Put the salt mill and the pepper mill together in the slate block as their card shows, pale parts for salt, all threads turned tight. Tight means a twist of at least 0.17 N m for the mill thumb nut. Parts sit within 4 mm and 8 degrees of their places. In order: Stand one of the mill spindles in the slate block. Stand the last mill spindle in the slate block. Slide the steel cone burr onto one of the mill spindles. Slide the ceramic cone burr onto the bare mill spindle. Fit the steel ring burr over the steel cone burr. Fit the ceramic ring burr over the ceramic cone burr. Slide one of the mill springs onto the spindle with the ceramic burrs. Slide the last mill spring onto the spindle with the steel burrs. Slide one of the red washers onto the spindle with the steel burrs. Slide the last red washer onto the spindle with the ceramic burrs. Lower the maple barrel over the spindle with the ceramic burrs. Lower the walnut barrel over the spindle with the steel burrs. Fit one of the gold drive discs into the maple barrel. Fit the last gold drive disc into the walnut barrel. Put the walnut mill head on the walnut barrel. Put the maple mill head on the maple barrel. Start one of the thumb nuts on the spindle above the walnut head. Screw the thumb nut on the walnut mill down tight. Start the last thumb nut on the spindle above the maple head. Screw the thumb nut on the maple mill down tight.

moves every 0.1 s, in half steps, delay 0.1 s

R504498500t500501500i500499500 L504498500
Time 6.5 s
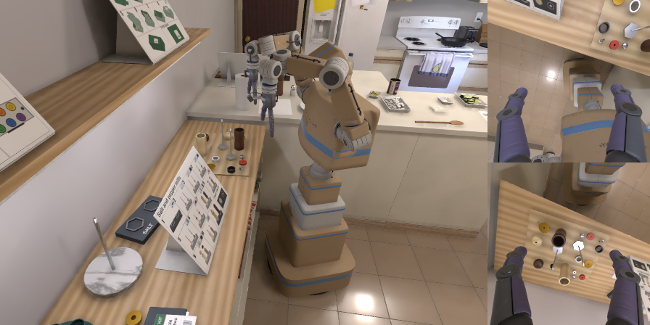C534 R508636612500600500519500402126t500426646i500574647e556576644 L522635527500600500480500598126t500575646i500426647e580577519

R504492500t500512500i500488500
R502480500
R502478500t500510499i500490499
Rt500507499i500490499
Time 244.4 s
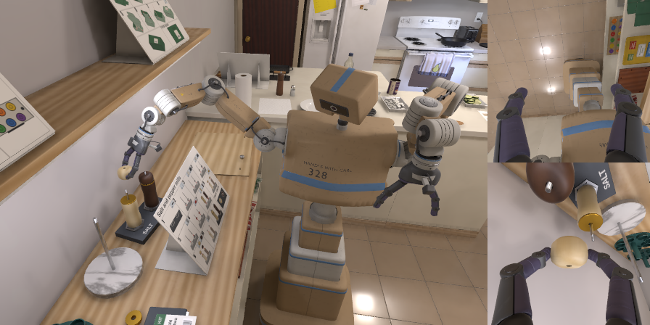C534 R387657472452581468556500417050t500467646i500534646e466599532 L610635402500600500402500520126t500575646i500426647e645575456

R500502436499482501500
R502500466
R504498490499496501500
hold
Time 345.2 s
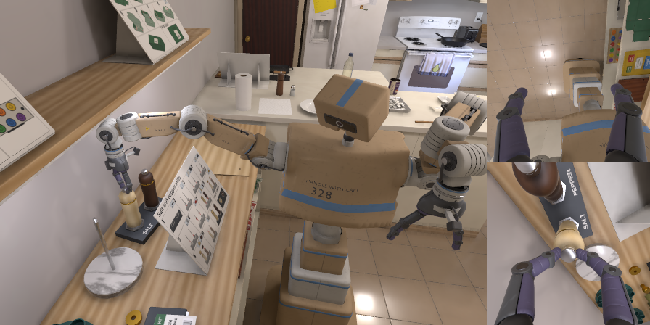C534 R389667461500600499567500425018t500482646i500517647e457603472 L608635373500600500402500520126t500575646i500426647e642575427

R504496504501612499500
R504496501500610500500
R504496501501608501500
R506496503500608500500e490524485
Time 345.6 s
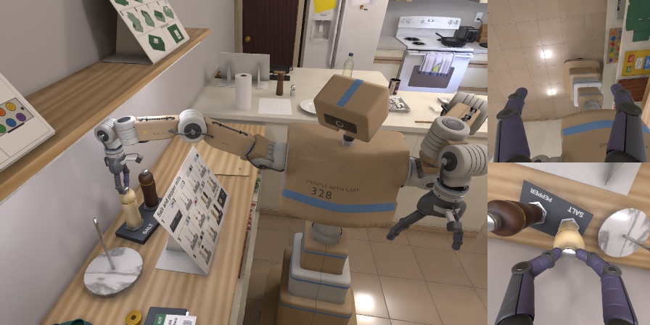C534 R389667461500600499495499400018t500482646i500517646e455606469 L608635373500600500402500520126t500575646i500426647e642575427

R506496503500610500500
R504496504500608500500
R504498501501608499500
R504498501500610500500
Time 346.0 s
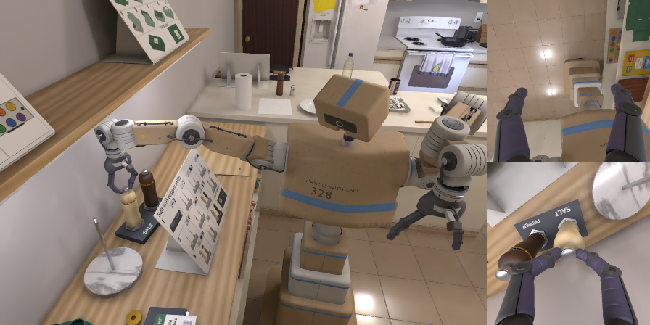C534 R389667461500600500427499432018t500482646i500517646e454611466 L608635373500600500402500520126t500575646i500426647e642574427

R506496503500608500500
R506496503499604499500
R506498503499590499500
R506496503500566500500
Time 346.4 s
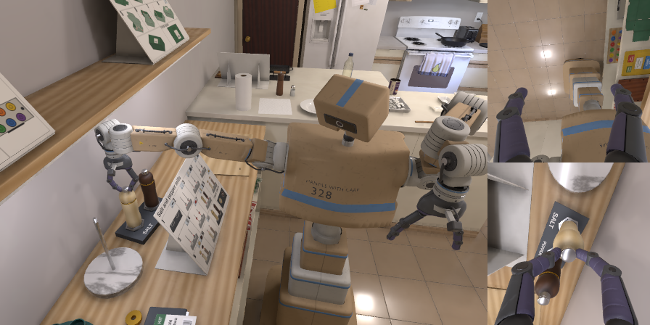C534 R389667461500600500400500502018t500482646i500517646e452617463 L608635373500600500402500520126t500575646i500426647e642574427

R506496503500538500500t500509497i500486495
R506496503500514500500t500506498i500491497
Rt500505499i500493498
Rt500505498
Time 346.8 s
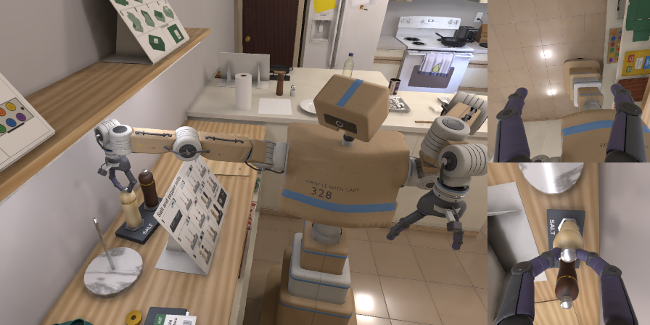C534 R389667461500600500406500533018t500482646i500517647e451619463 L608635373500600500402500520126t500575646i500426647e642574427

Rt500504498i500494498
Rt500502499i500498499
R506498503500498500500t500499500i500501500
Rt500497500i500503500
R506496503500496500500t500495500i500505500
R504496501500474500500t500493500i500507500
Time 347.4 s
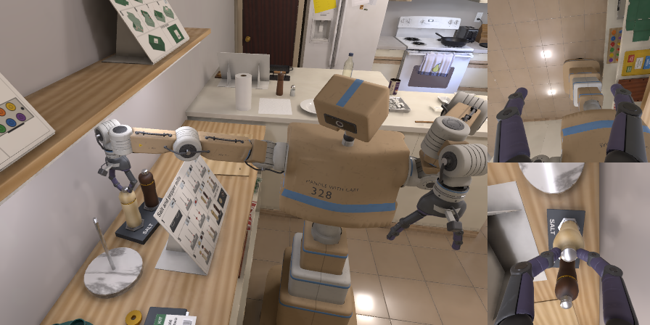C534 R389667461500600500405500532023t500480646i500519647e451619463 L608635373500600500402500520126t500575646i500426647e642574427

R504496501500446500500t500495500
R506496503499416501500t500498500i500503500
R506496503499398501500
R506496503500390500500
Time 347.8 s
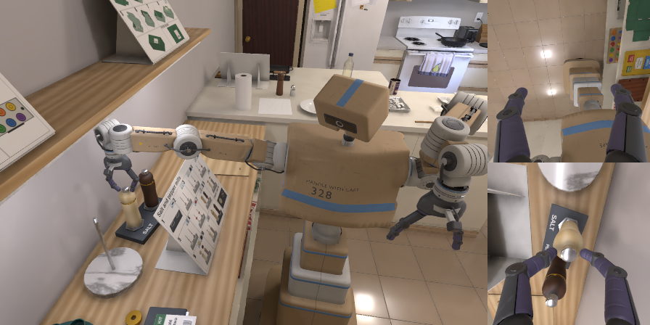C534 R389667461500600500400500498035t500474646i500526647e452617464 L608635373500600500402500520126t500575646i500426647e642574427

R504498501501386501500
R504496501500388500500
R504496501500386500500
R504496504500388500500
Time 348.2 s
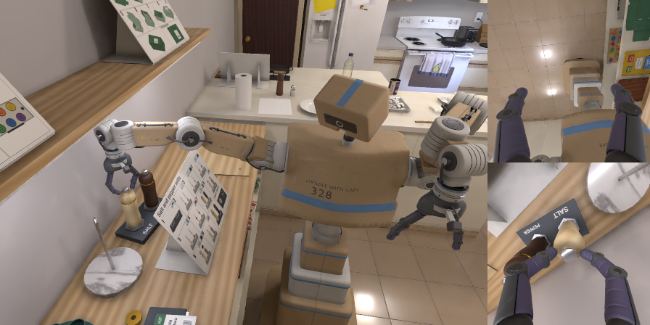C534 R389667461500600500431500428035t500474646i500526647e454610466 L608635373500600500402500520126t500575646i500426647e642574427

R506496503499388501500
R504496501499386501500
R504496501499388501500
R503496503500390500500
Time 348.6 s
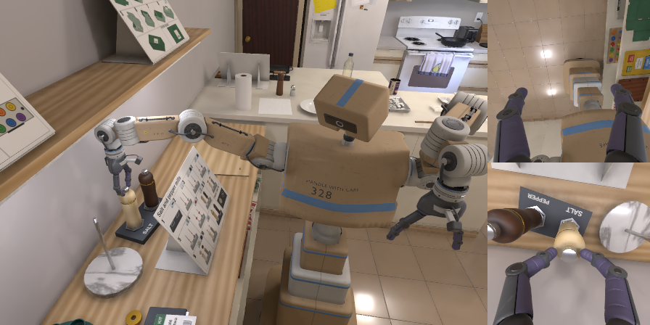C534 R389667461500600500504500400035t500474646i500526647e456605469 L608635373500600500402500520126t500575646i500426647e642574427

R503496503500388500500
R503496503499386501500
R504496501499388501500
R506496503499390501500
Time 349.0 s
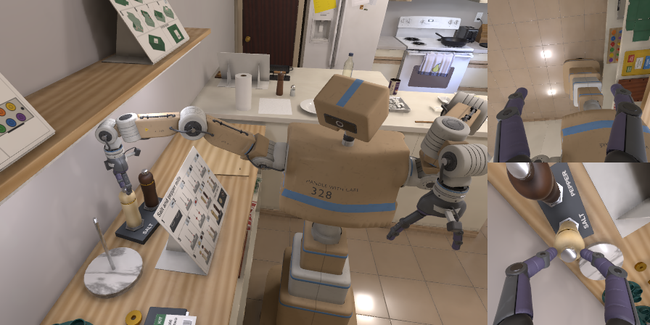C534 R389667461500600500575500433035t500474646i500526647e456604472 L608635373500600500402500520126t500575646i500426647e642575427

R504498501500386500500
R503498503500386500500
R503498503500386500500
R504496501499388501500
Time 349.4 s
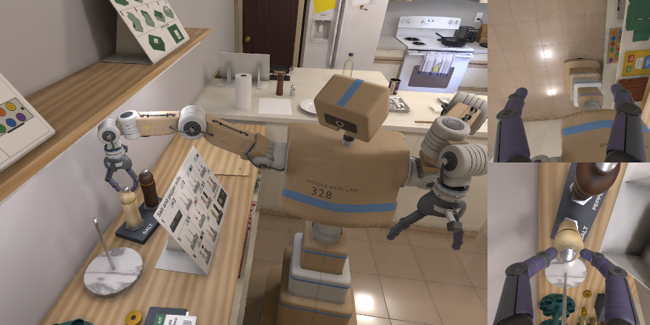C534 R389667461500600500600500506035t500474646i500526647e455605473 L608635373500600500402500520126t500575646i500426647e642574427

R506496503499386501500
R506496503499388499500
R504498504499390499500
R503498503500404500500
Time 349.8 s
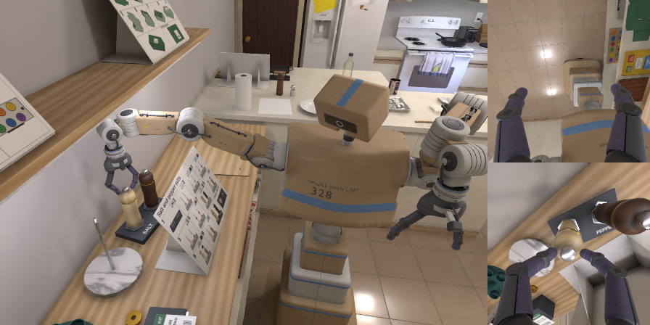C534 R389667461500600500565500576035t500474646i500526647e453608476 L608635373500600500402500520126t500575646i500426647e642574427

R504498501500424500500
R504496501500456500500
hold
R506496503
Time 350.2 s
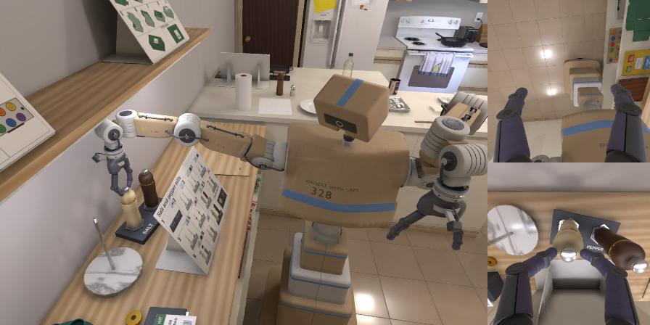C534 R388667461500600500516500599035t500474646i500526647e451614477 L608635373500600500402500520126t500575646i500426647e642575427

hold
hold
Rt500505500i500494500
hold
Rt500505500i500494500
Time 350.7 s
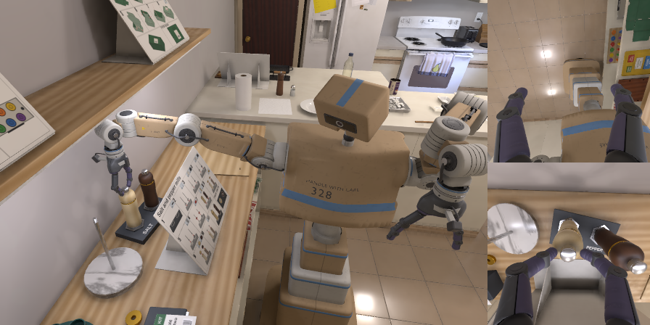C534 R389667461500600500516500599033t500475646i500525647e451614478 L608635373500600500402500520126t500575646i500426647e642574427

Rt500505500i500494500
Rt500505500i500494500
Rt500501500i500498500
Rt500505498i500493497
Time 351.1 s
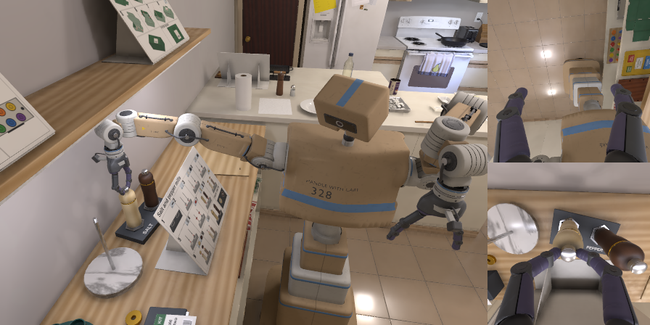C534 R389667461500600500516500599022t500480647i500519648e451614478 L608635373500600500402500520126t500575646i500426647e642574427

Rt500509496i500487494
R504498501500502500500t500512495i500483493
R504498501500516500500
R506496503499532501500
R506496503499552501500
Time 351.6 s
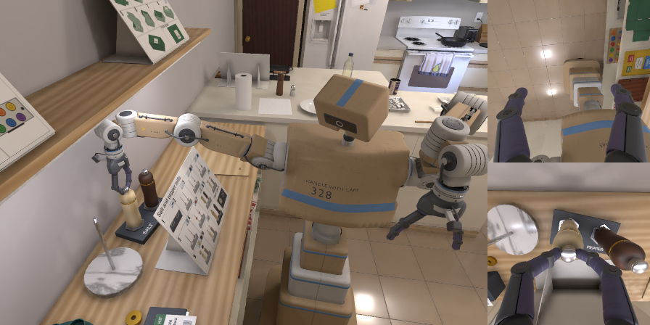C534 R388667461500600500520500598019t500481646i500517646e451614477 L608635373500600500402500520126t500575646i500426647e642574427

R504496501500570500500
R504496501500590500500
R504496501500602500500
R506496503500610500500
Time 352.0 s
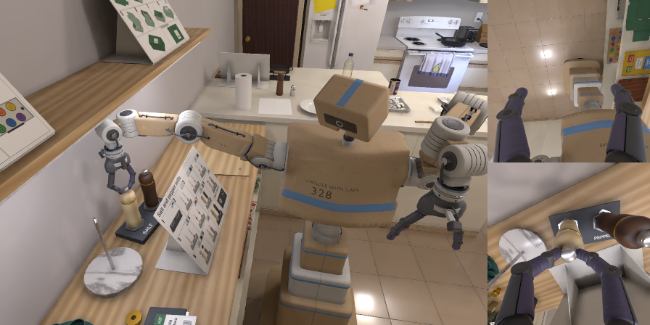C534 R389667461500600500562500578019t500482646i500517646e453610476 L608635373500600500402500520126t500575646i500426647e642574427

R504496501500610500500
R504496501501608501500
R504496501501608501500
R504496501501608501500
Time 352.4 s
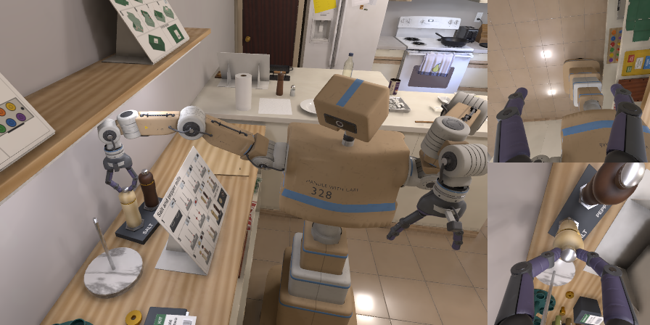C534 R389667461500600500599500512019t500482645i500517646e455605474 L608635373500600500402500520126t500575646i500426647e642574427

R504496501500608500500
R504496501500610500500
R503496503500608500500
R503496503500610500500
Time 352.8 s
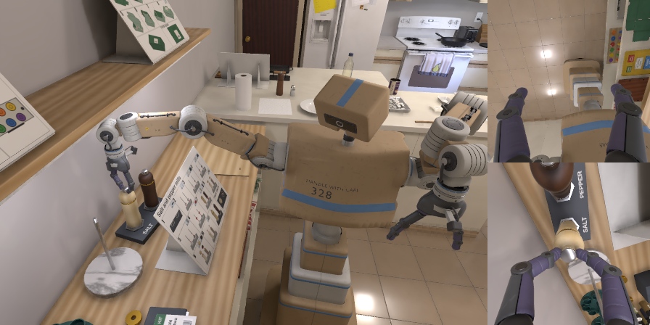C534 R389667461500600499580500440019t500482645i500517646e456604472 L608635373500600500402500520126t500575646i500426647e642574427

R506496503500610500500
R506496503501608499500
R504496501501608499500e491520486
R503496503500608500500
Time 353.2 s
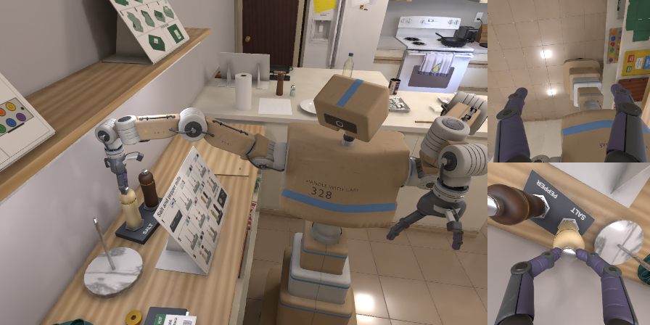C534 R389667461500600499514499401019t500482646i500517646e456605469 L608635373500600500402500520126t500575646i500426647e642574427

R506496503500610500500
R506496503500610500500
R504498501500610500500
R504498501500608500500
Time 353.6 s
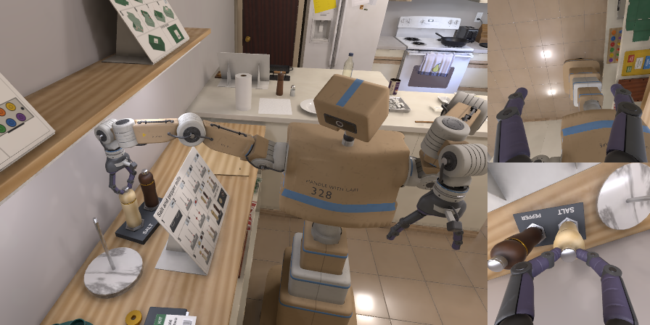C534 R389667461500600499441500419019t500482645i500517646e454609467 L608635373500600500402500520126t500575646i500426647e642574427

R506496503501608499500
R506496503501610499500
R504498504500606500500
R506498503500588500500
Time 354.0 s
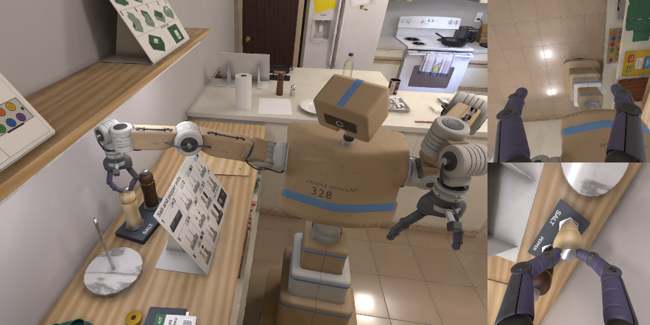C534 R389667461500600500401500484019t500482645i500517646e452616464 L608635373500600500402500520126t500575646i500426647e642574427

R506496503500566500500
R506496503500538500500
hold
hold
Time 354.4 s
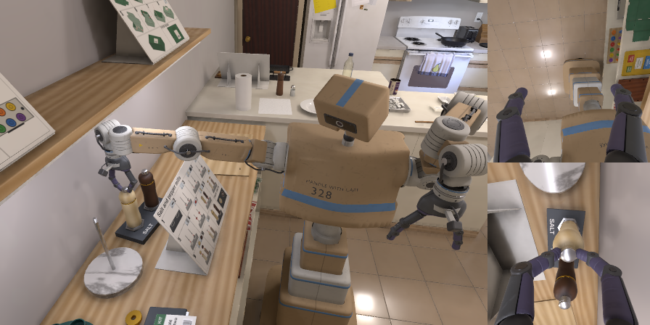C534 R389667461500600500405500532019t500482645i500517646e451619463 L608635373500600500402500520126t500575646i500426647e642574427

hold
Rt500505498i500492497
R506496503500498500500t500500499i500499500
Rt500498500i500502500
R506496503500496500500t500496500i500504500
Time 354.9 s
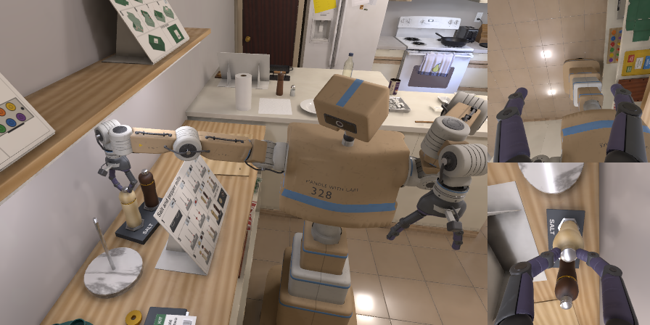C534 R389667461500600500405500532021t500480645i500518647e451619463 L608635373500600500402500520126t500575646i500426647e642574427

R504498501500474500500t500494501i500507500
R504498501500446500500i500507500
R504496501499418501500t500497500i500504500
R506496503499402501500i500503500e506484503
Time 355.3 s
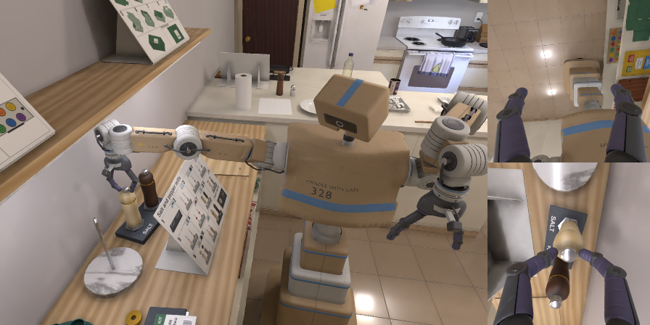C534 R389667461500600500400500508033t500475646i500524647e451618463 L608635373500600500402500520126t500575646i500426647e642574427

R506496503500394500500i500501500
R506498503500390500500
R504496501500392500500
R506496503500390500500
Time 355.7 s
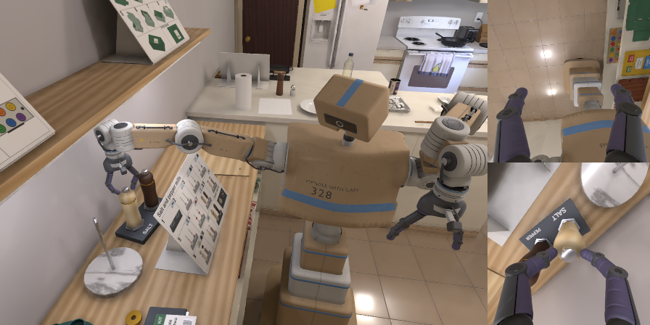C534 R389667461500600500422500438035t500474646i500526647e453613465 L608635373500600500402500520126t500575646i500426647e642574427

R504496504500392503500
R503496503499394501500
R504496501500392500500
R504496501500390500500
